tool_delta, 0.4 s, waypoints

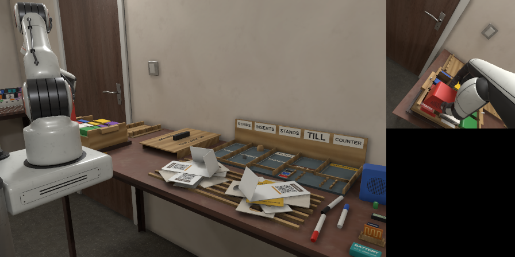R -667 236 1537, 0 100 0, 65 1 76, 29, tips 21 32 177, 21 100 178, 9 64 89, -14 61 79, -31 59 72. Base. Camera 470, 0 25 97, 100 2 0

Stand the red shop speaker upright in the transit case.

R501497563498500500485t501514497i502487497m500500500r500500500l501500500 B500500500
